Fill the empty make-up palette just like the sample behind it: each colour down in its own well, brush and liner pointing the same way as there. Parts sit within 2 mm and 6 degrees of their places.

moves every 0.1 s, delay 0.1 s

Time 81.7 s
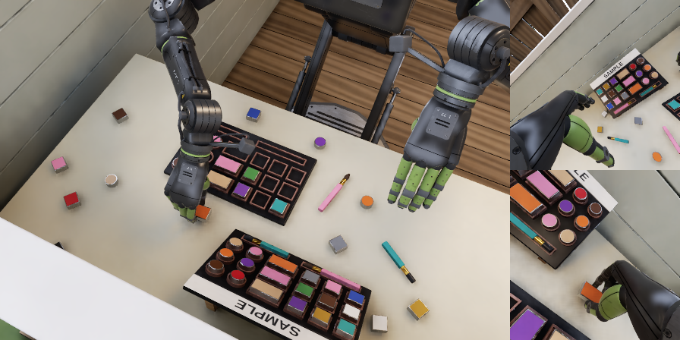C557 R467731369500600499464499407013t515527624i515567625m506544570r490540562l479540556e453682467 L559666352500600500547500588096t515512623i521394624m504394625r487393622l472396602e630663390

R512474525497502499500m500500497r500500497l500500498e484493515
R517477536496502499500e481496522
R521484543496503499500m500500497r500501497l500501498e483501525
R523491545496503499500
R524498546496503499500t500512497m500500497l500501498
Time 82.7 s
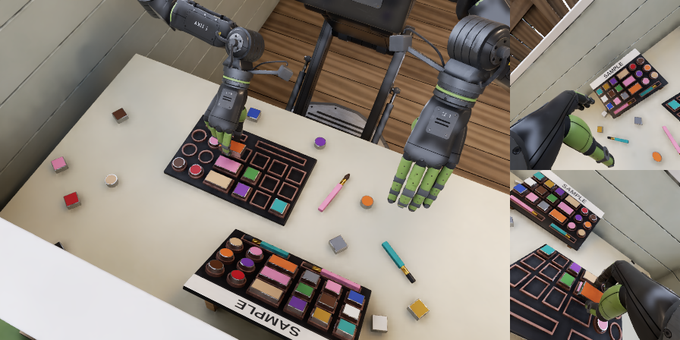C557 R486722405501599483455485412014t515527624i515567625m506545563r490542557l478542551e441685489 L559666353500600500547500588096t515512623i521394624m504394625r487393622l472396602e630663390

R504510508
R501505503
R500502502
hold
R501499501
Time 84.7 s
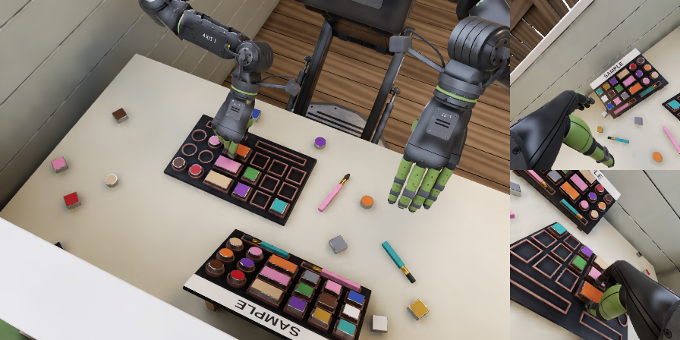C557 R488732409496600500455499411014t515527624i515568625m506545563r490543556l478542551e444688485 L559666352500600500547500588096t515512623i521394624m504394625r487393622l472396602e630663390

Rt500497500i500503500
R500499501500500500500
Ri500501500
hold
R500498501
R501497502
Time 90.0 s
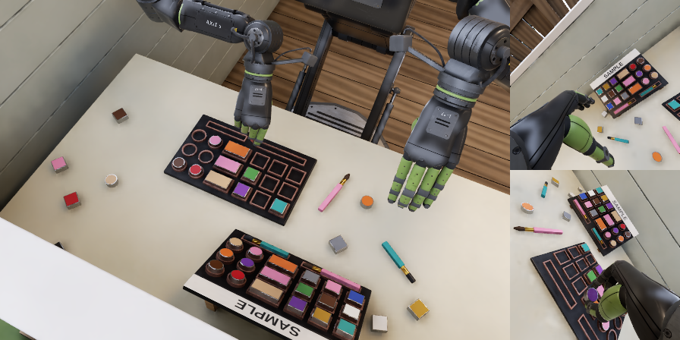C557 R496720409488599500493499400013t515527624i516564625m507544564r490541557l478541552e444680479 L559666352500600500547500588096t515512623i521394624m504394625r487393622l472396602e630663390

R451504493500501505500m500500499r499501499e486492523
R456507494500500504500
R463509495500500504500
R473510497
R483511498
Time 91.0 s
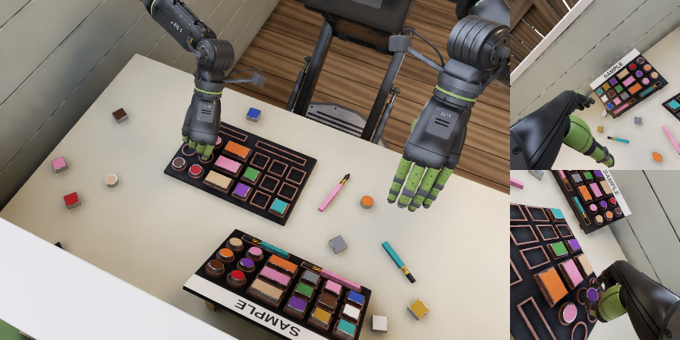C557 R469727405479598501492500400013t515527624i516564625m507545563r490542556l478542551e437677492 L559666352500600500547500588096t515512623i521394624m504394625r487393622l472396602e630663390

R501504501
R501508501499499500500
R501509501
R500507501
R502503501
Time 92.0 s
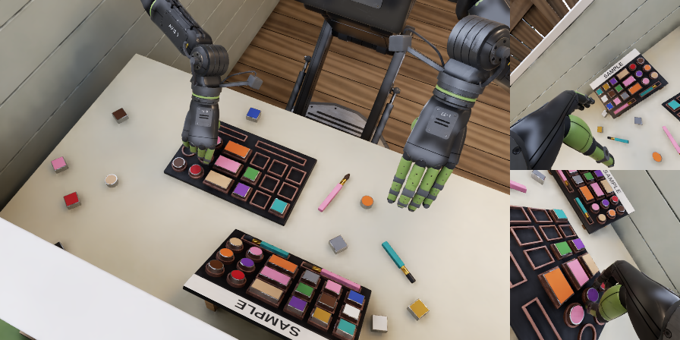C557 R470731404490599500493499400013t514527624i516564625m507545563r490542556l478542551e437679494 L559666353500600500547500588096t515512623i521394624m504394625r487393622l472396602e630663390

R498500501t501503500i500497500r500501500
R500500501499500497500t500499500i500501500r500499500
Rt499497500i500503500r500499500
Rt500496500i500504500
hold
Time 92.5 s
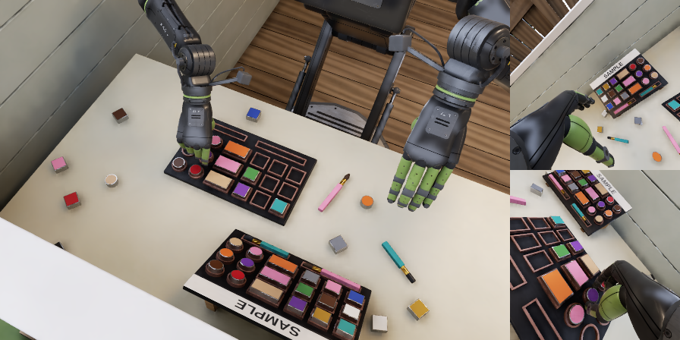C557 R470732405500600499493499400016t514525624i515567625m507545563r490542556l478542551e436679498 L559666353500600500547500588096t515512623i521394624m504394625r487393622l472396602e630663390

Rt500499500i500502500m500500501
R500498501i500502500m500499505r500498503l500500503
R500495501t501500500i500502500m500499506r500499506l500499504
R500491501t501499500i500502500m500500506r500499505l501498506
R500487501m499500506l501499503
R498484501t500497500i500503500m499500505r500500502
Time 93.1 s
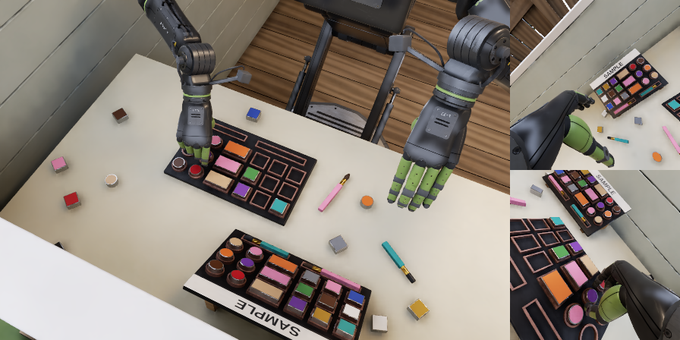C557 R470730405500600499493499400020t515523624i515571625m507544569r490540561l478541555e436679498 L559666352500600500547500588096t515512623i521394624m504394625r487393622l472396602e630663390

R491483499500502500500m500500502r500500502l500500502
R481484496500504500500m500500502r500500502
R469487492500507500500r500500502
R460490489500509500500r500500502e498490498
R456493488500509500500r500500502l501499501
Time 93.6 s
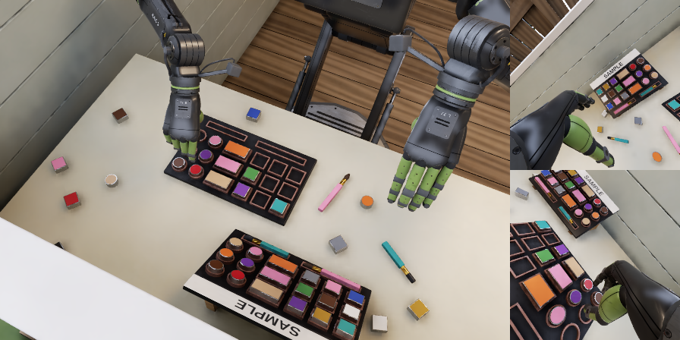C557 R462723403500600499487499401024t515520624i515574625m506543574r490540564l478540558e434675499 L559666353500600500547500588096t515512623i521394624m504394625r487393622l472396602e630663390

R455495488500509500500
R455498488500510500500
R455500488500510500500
R455502488500509501500
R456503488499509501500
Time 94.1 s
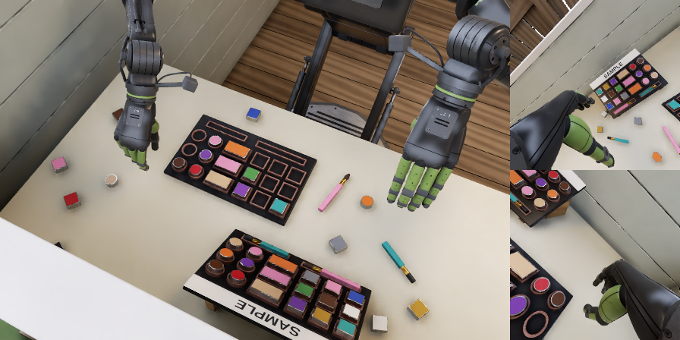C557 R437722396501600500470500405024t515520624i515574625m506543574r490540566l479539559e434673496 L559666353500600500547500588096t515512623i521394624m504394625r487393622l472396602e630663390

R461506489499509500500
R467509491500508501500
R476510494500505501500
R485510497500503501500
R493508499499502501500
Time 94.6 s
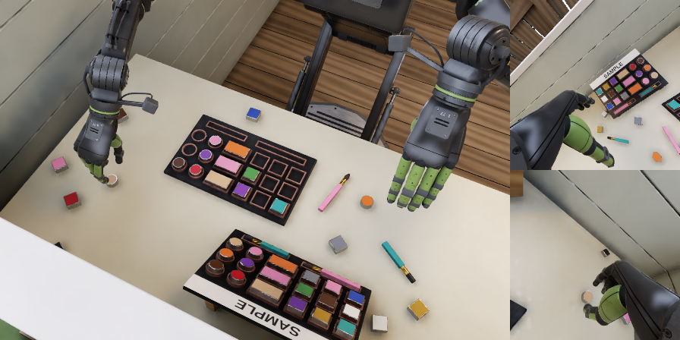C557 R418726390501600500457500410024t515520624i515574625m506543574r490540566l479539559e437674489 L559666352500600500547500588096t515512623i521394624m504394625r487393622l472396602e630663390

R499504500
R500501501
R501499501500500500500
hold
R501499500
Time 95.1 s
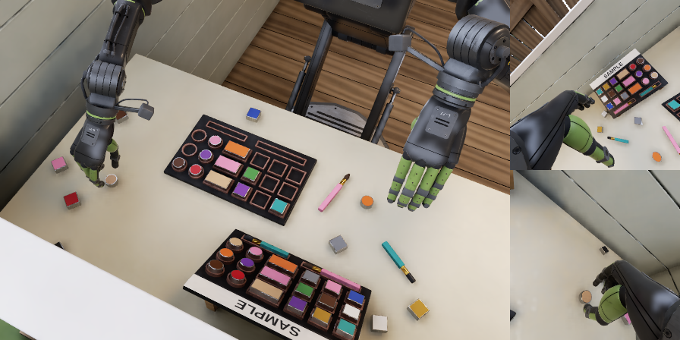C557 R416729390500600500455500411024t515520624i515574625m506543574r490540566l479539559e437675488 L559665353500600500547500588096t515512623i521394624m504394625r487393622l472396602e630663390

hold
R500500501
R501506501
R501513500t500504500i500495500
R501513500
R500509501i500495500
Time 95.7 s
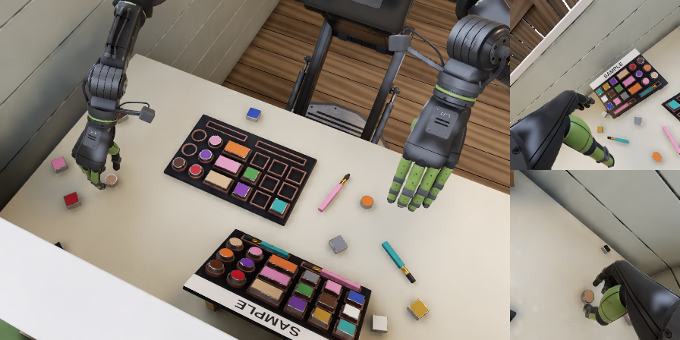C557 R416732390500600500455500411023t515520624i515573625m506543574r490540566l479539559e438676488 L559665353500600500547500588096t515512623i521394624m504394625r487393622l472396602e630663390

R500504501t500503500i500495500
R501501501t500503500i500495500e500498498
R501500501i500495500
Rt500503500i500495500
Rt500501500i500498499
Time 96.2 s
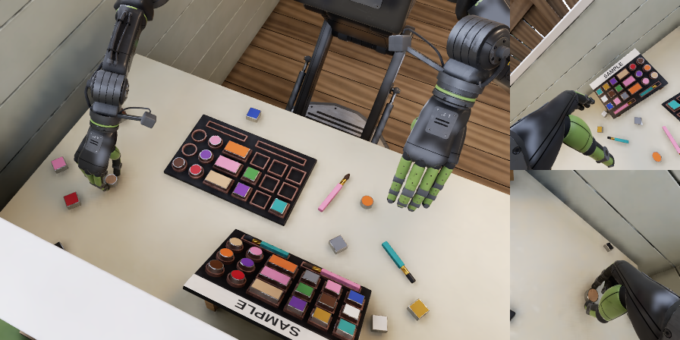C557 R416735390500600500455500411015t515525624i515566626m506543574r490540566l479539559e438677488 L559666353500600500547500588096t515512623i521394624m504394625r487393622l472396602e630663390

R501498501t500505499i500495498m500500499r500500499l500500499
R501492501t501509498i501491497m500500497r500500497l500500497
R501484502t501511497i501490497l501500497
R505477505i502490497m500500497r500500497
R512475508499500499500m500500497r500500497l501501498
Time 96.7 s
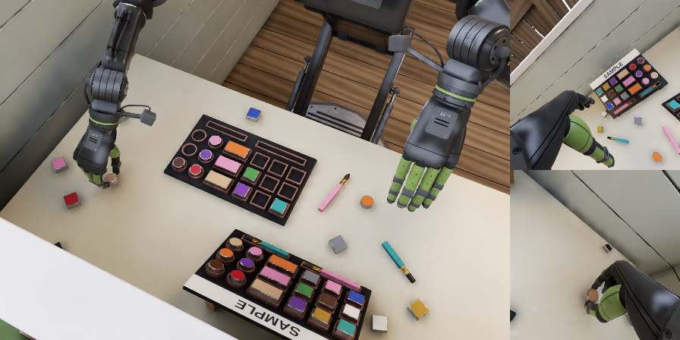C557 R416732390500600500455500411013t515526624i515564625m506544572r490540563l479539557e438676488 L559666352500600500547500588096t515512623i521394624m504394625r487393622l472396602e630663390

R524476516499500497500m500500497l500500498
R534480523498500496500m500500497r500500497l500500498
R540485527498500495500m500500497r500501497l500500498
R542490528498500495500e493496527
R543495528498500494500m500500497r500501498l500501498
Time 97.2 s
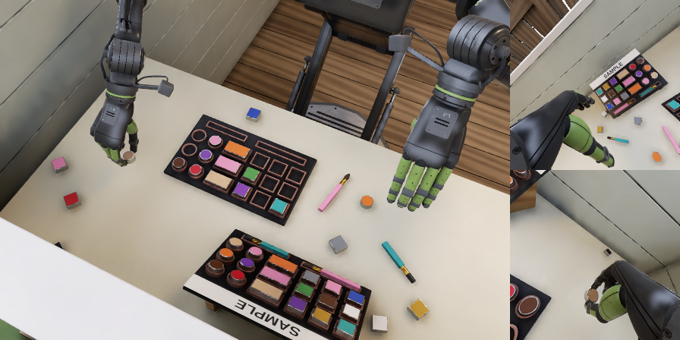C557 R430721399505600496455499411012t515526624i516564625m506544567r490540559l479539554e433673500 L559665353500600500547500588096t515512623i521394624m504394625r487393622l472396602e630663390

R543499529498500494500
R543502529499499494500m500501497r500501498
R542504528499499495500
R538508525498500495500l500501499
R533510521498500496500r499501499
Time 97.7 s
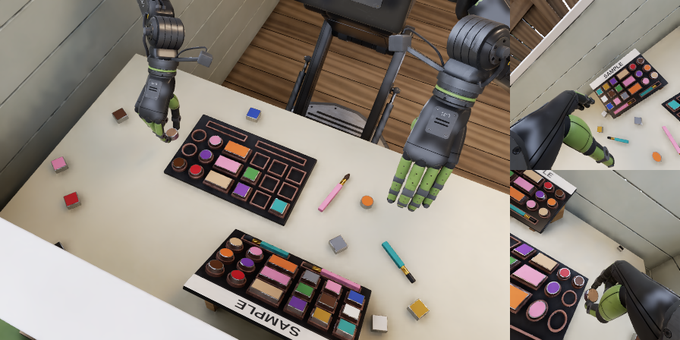C557 R453720413514599492455499411013t515526624i516564625m506545563r490541557l479540552e432673513 L559666353500600500547500588096t515512623i521394624m504394625r487393622l472396602e630663390

R524512515499500497500
R515512510500500498500
R507509506
R503504502
R501501501
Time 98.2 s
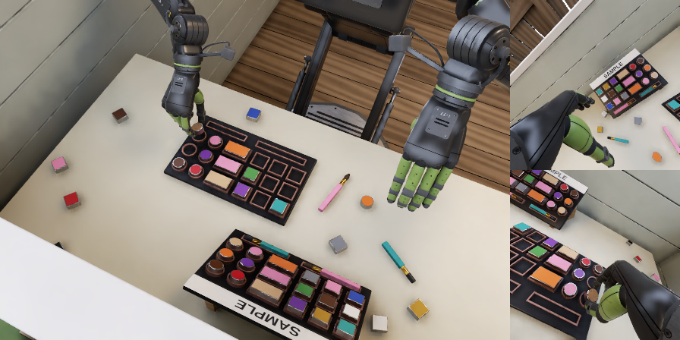C557 R464726420518598490455499411013t515526624i516564625m506545563r490542556l478541551e432676517 L559666353500600500547500588096t515512623i521394624m504394625r487393622l472396602e630663390

hold
hold
hold
R501503500
R501508499
R501509499
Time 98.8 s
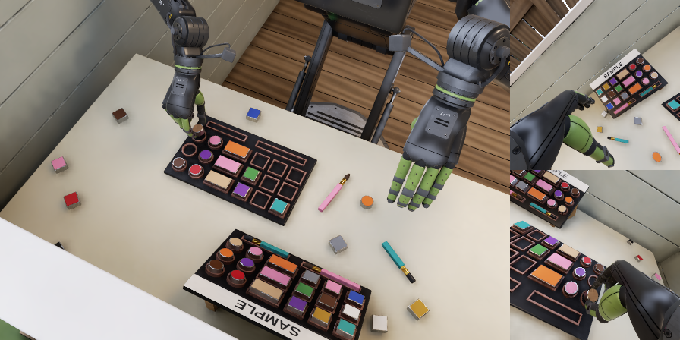C557 R464728420518598490455499411013t515526624i516564625m506545563r490542556l478541551e433676517 L559666353500600500547500588096t515512623i521394624m504394625r487393622l472396602e630663390

R500507501
R498504502
R497501502
R499500502502500505500e499497494
R501500501505500510500
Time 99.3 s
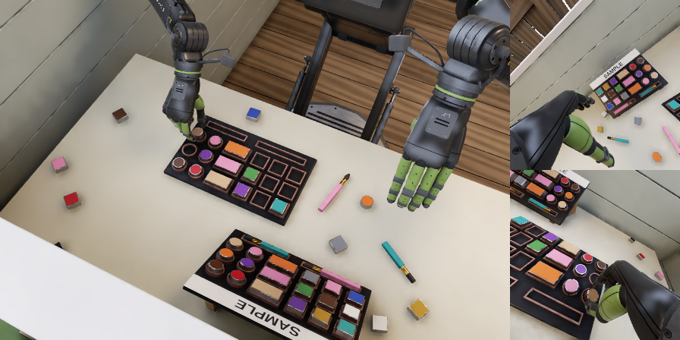C557 R463731420518598490455499411013t515526624i516564625m506545563r490542556l478541551e433678517 L559666353500600500547500588096t515512623i521394624m504394625r487393622l472396602e630663390

R503500499506500512500
R504500499506500512500t500508498i500493498r500501500
R503499500504500508500t500503500i500498500r500501500
Rt500499500i500501500r500499500
Rt500497500i501503500r500499500
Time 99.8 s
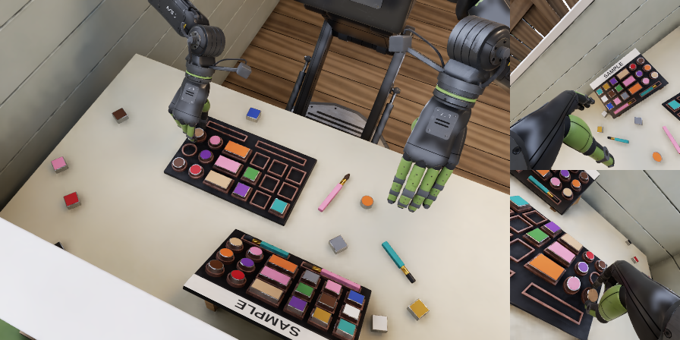C557 R464732420500600499455500411014t516526624i516565625m506545563r490543556l478541551e434679508 L559666352500600500547500588096t515512623i521394624m504394625r487393622l472396602e630663390

Rt500497500
Ri500502500
R501499501i500503500m500499503r500499502l500499501
Ri499503500m500499507r500499504l500499503
R501495501i499503500m500498507
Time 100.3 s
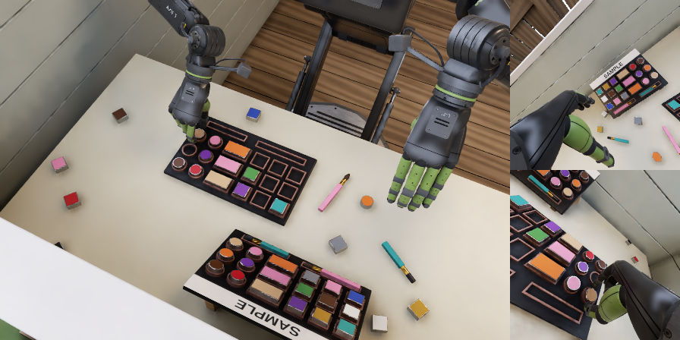C557 R464731420500600499455500411018t515523624i516569625m506544565r490541557l478541552e434679508 L559666353500600500547500588096t515512623i521394624m504394625r487393622l472396602e630663390

R500491501t500499500m500500506r500499506l501499506
R500487501m500500505l501499504
R502484500t500497500i500503500m500500502r500500504l500500503
R511485496500498500500m500500502r500500502l500500502
R522487491500495500500r500500502
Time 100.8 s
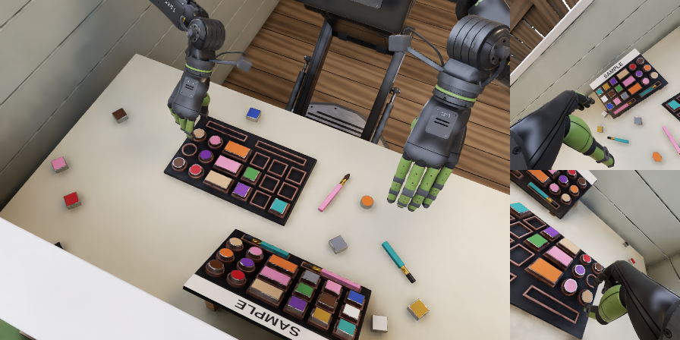C557 R465726420500600499455499411022t515521624i515572625m506543573r490540564l478540558e433677508 L559666353500600500547500588096t515512623i521394624m504394625r487393622l472396602e630663390

R533489485500492500500
R543492481500490500500
R547494479500489500500e514505459
R547495479500489501500e516504459
R546496480499489500500e519504461
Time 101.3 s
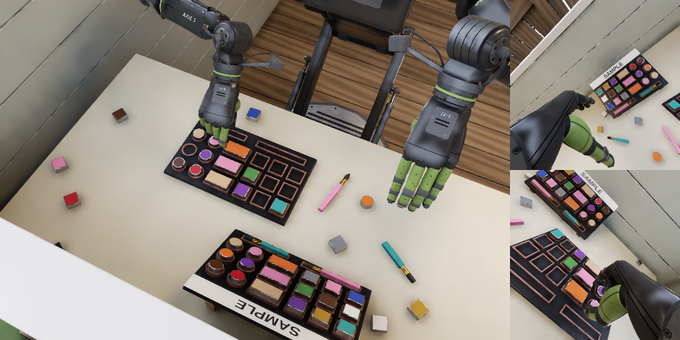C557 R485722410500600499470500404024t515520624i515574625m506543574r490540566l478539559e437679492 L559666352500600500547500588096t515512623i521394624m504394625r487393622l472396602e630663390

R547498481499489500500e521505463
R546498480500489500500e523504463
R547498480500489500500e525503464
R546498480499489499500e528502466
R546499480499489499500e530502468
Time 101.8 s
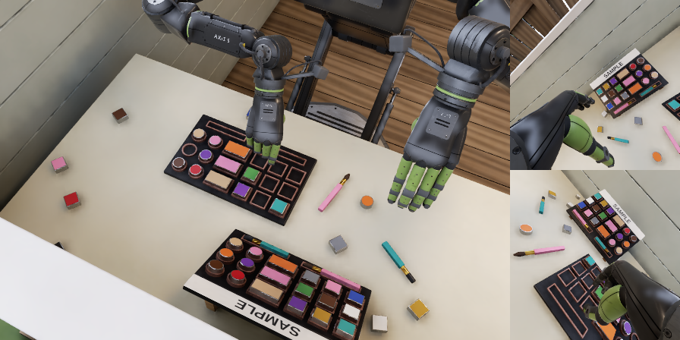C557 R510721398500600500491500400024t515520624i515574625m506543574r490540566l478539559e449681471 L559666352500600500547500588096t515512623i521394624m504394625r487393622l472396602e630663390

R546501480500489500500e531502470
R546501480500489500500e533500471
R546501480499490500500e533499474
R546501480499490499500
R546503480499489499500
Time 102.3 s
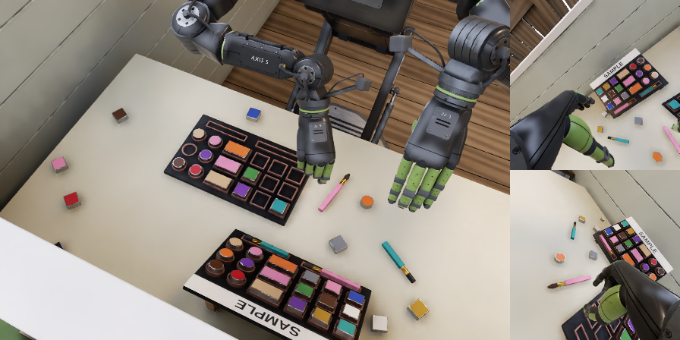C557 R536722387500600500511500401024t515520624i515574625m506543574r490540566l478539559e466681455 L559666352500600500547500588096t515512623i521394624m504394625r487393622l472396602e630663390

R545504481499489500500e537498480
R541506483499490500500e533490482
R535507485499492499500e529489485
R525508489499494499500e523495491
R516508493500496499500
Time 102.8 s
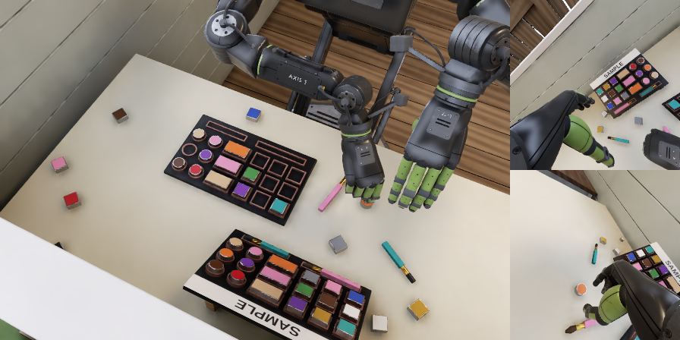C557 R558726377500600500529500404024t515520624i515574625m506543574r490540566l478539559e484678444 L559666352500600500547500588096t515512623i521394624m504394625r487393622l472396602e630663390

R508506497
R503504500
R500501501499500500500
hold
hold
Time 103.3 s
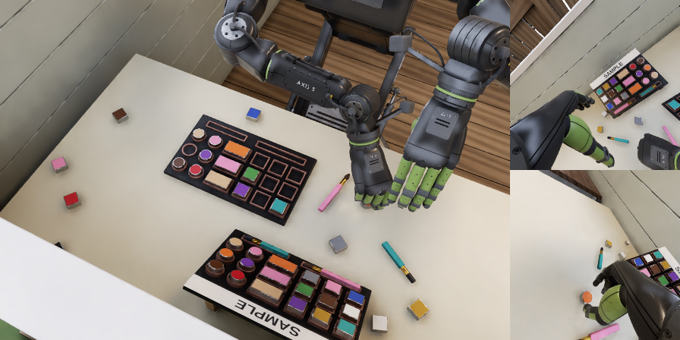C557 R561728375501600500531500405024t515520624i515574625m506543574r490540566l478539559e489679443 L559666352500600500547500588096t515512623i521394624m504394625r487393622l472396602e630663390

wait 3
R499499502
hold
R499499501
hold
R500500501
R499506501
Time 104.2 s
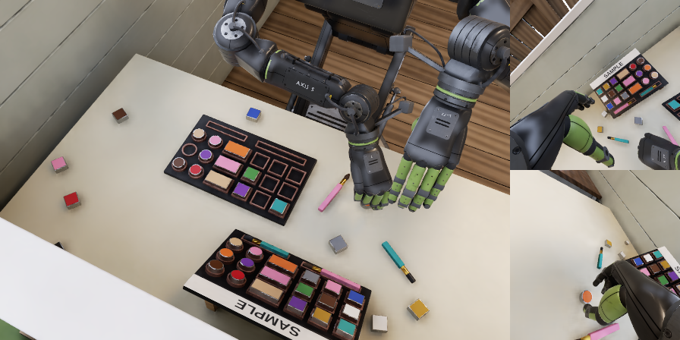C557 R561728375501600500531499405024t515520624i515574625m506543574r490540566l478539559e489679443 L559666352500600500547500588096t515512623i521394624m504394625r487393622l472396602e630663390

R499512501t500504500i500496500
R499512501
R499509502t500504500
R499505502t500504500i500496500
R499502501
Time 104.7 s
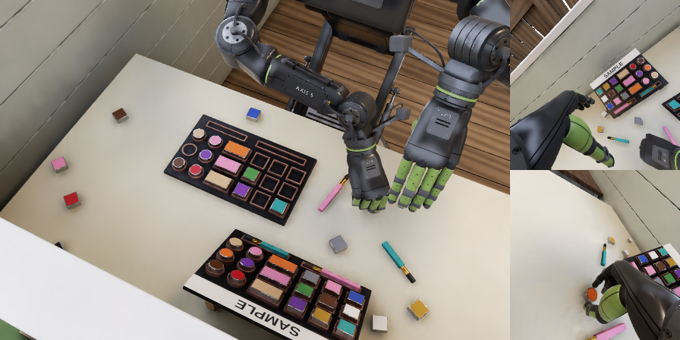C557 R561734375501600500531500405018t515524624i515570625m506543574r490540566l478539559e490682444 L559666352500600500547500588096t515512623i521394624m504394625r487393622l472396602e630663390

Rt500503500i500497500
Rt500503500i500496500
hold
R500497501t499500500i500499500
R500491501t500504499i500496499m500500499r500500499
R499484502t500509498i501492498m500500497r500500497l501500497
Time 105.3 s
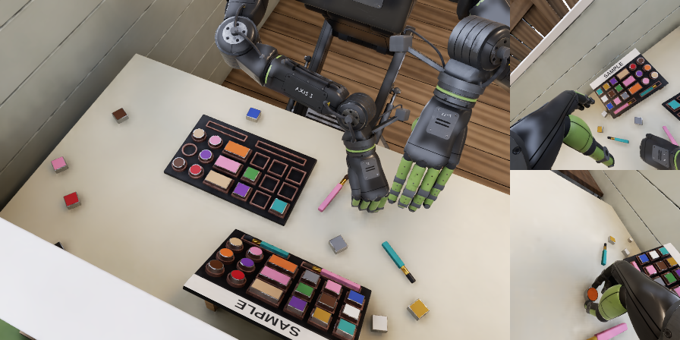C557 R561734375501600500531499405013t515526624i515567625m506543574r490540566l478539559e490682444 L559666352500600500547500588096t515512623i521394624m504394625r487393622l472396602e630663390

R491480505t501511497i501490497
R482478508500500501500t501511497i501489497m500500497r500500497
R469480511499500502500m500500497r500500497l501501498
R458483515499500502500m500500497l501501498e462489511
R452487518499500503500t501510498m500500497r500500497l500500498
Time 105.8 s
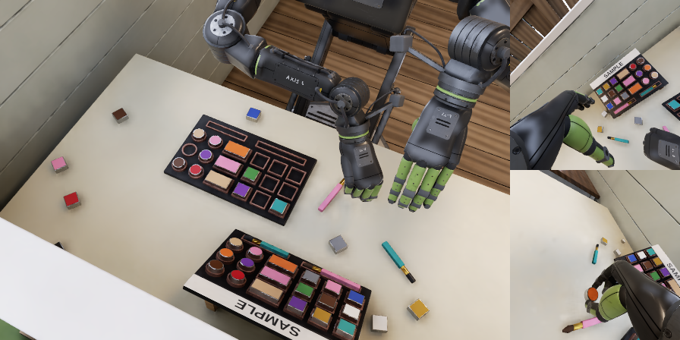C557 R553725377499600499531499405011t515528624i515566625m507543570r490540562l479540556e481678446 L559666352500600500547500588096t515512623i521394624m504394625r487393622l472396602e630663390

R452490518500500503500m500500497r500501497l500500498
R452492518500500503500
R451494518500500503500m500500497r500501498l500501498
R450496518499500503500e464493528
R450497518499499503500e465492531
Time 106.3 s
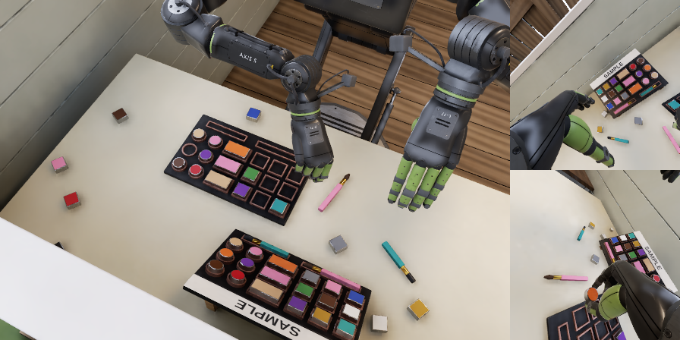C557 R527720387494600497531499405012t515528624i515566625m507543565r490541558l479540553e460675457 L559666352500600500547500588096t515512623i521394624m504394625r487393622l472396602e630663390

R450497518500500503500m500501499r500501499l500501499e468494533
R451498518500500502500e471494534
R451500518499500503500e473494536
R451501518499500503500m500501499r499501499e476495537
R451501518499500503500e479494537
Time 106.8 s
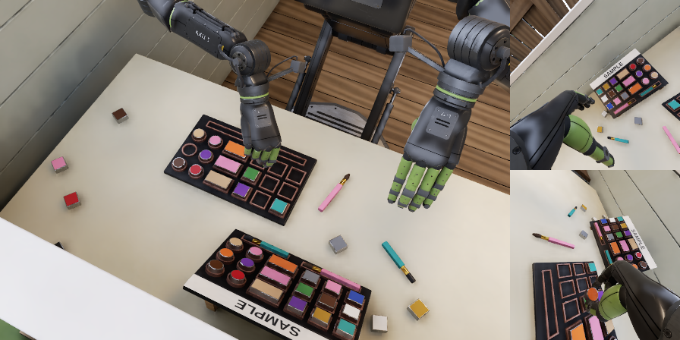C557 R500720396489599495531499405012t515528624i515566625m507544563r490542557l478542551e443671476 L559666352500600500547500588096t515512623i521394624m504394625r487393622l472396602e630663390

R451502518499500503500
R451503518500500503500
R452505517500500503500
R457507515
R463508514499500502500
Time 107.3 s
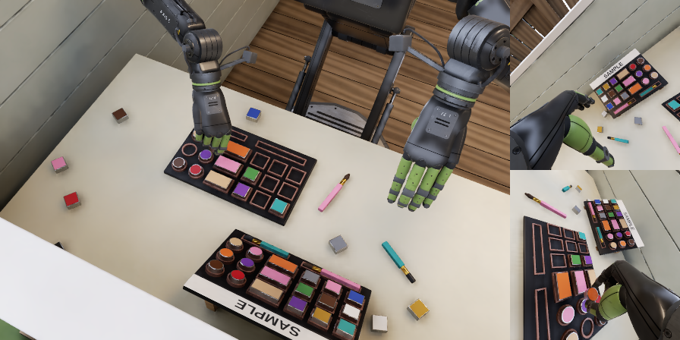C557 R473722405483598494532500405012t515528624i515566625m507545562r489542556l478542551e433668496 L559666353500600500547500588096t515512623i521394624m504394625r487393622l472396602e630663390

R472508510
R481509507
R491507504500500501500
R497504502
R500501501
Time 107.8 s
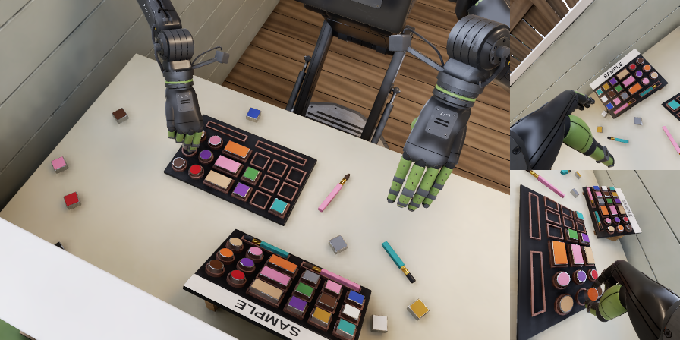C557 R460727410481598493532500405012t515528624i515566625m507545562r489542556l478542551e432669506 L559666353500600500547500588096t515512623i521394624m504394625r487393622l472396602e630663390

hold
hold
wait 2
R502499500
hold
hold
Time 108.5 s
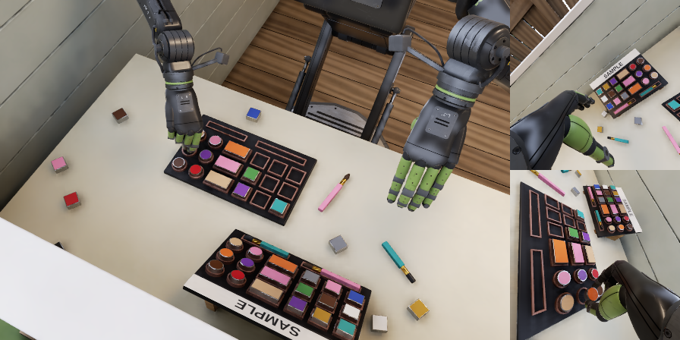C557 R460727410481598493532500405012t515528624i515566625m507545562r489542556l478542551e432669506 L559666353500600500547500588096t515512623i521394624m504394625r487393622l472396602e630663390

hold
R500503501
R500507501
R500508501
R501506501
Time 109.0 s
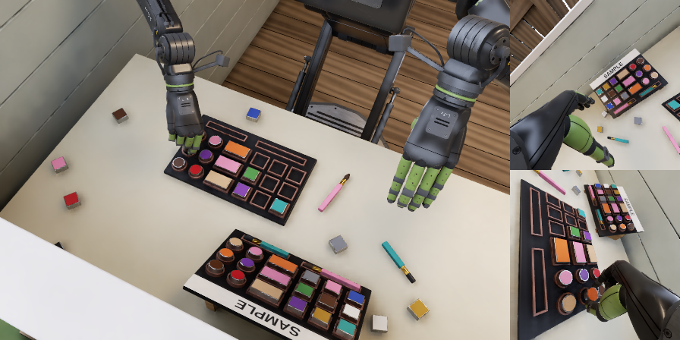C557 R460729410481598493532500405012t515528624i515566625m507545562r489542556l478542551e432670506 L559666353500600500547500588096t515512623i521394624m504394625r487393622l472396602e630663390

R502504501
R503501502500501499500
R502500502502501495500e500496497
R500501501504500490500
R498501499504500487500
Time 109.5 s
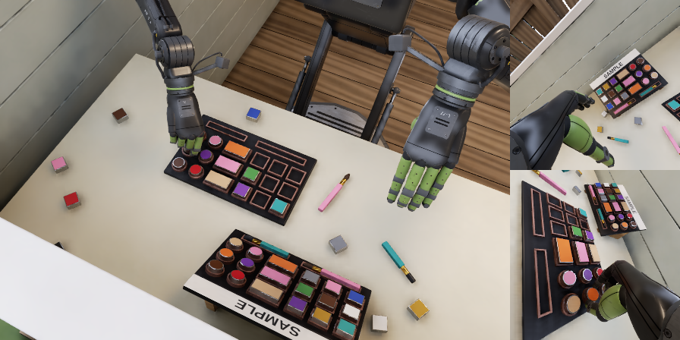C557 R460731410486599495531500405012t515528624i515566625m507545562r489542556l478542551e432670506 L559665353500600500547500588096t515512623i521394624m504394625r487393622l472396602e630663390

R497500499504500487500t501508498i501493498
R499499500502500492500t501503500i501498500
R500499500t500499500i500501500
Rt500497500i500503500
Rt500496500i499504500
